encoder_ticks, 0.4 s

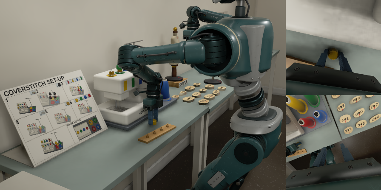R joints 101 75 -83 121 -79 103 -123, 361 -323 299, 1 0 -100, -18 -98 0, 46. L joints 83 13 -117 94 -99 63 -96, 396 22 16, -1 1 -100, -1 -100 -1, 35. Torso joints 378. Base. Camera -335 1295 599, 50 -81 -30, -85 -53 0
3194,2902,1103,3423,1149,3219,653,46,2994,2194,715,3112,921,2760,957,35,378,0,0,2048

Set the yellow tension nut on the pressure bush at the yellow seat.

3194,2902,1103,3423,1149,3219,653,46,2998,2196,717,3116,924,2763,958,1,379,0,0,2048
